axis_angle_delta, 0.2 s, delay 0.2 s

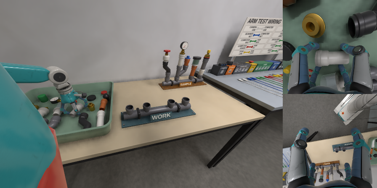R 486 -100 468, 0 0 -100, 0 100 0, 126, tips 0 -73 123, 72 0 123, 0 72 123, -72 0 123. L 187 611 27, 6 4 -100, -15 -99 -5, 72, tips 0 43 123, 43 0 123, 0 -43 123, -42 0 123. Base. Head 43 33. Camera 141 61 397, 61 57 -55, 68 -73 0

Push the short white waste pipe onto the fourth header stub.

right position: 0.0 0.0 0.0; thumb: 0.0 0.0 0.0; index: 0.0 0.0 0.0; middle: 0.0 0.0 0.0; ring: 0.0 0.0 0.0
left position: 0.0 0.0 0.0; rotation: -0.42 -0.14 0.90 0.1; gripper: 6.5; thumb: 0.0 -0.5 0.0; index: -0.5 0.0 0.0; middle: 0.0 0.5 0.0; ring: 0.5 0.0 0.0
base: 0.0 0.0 0.0
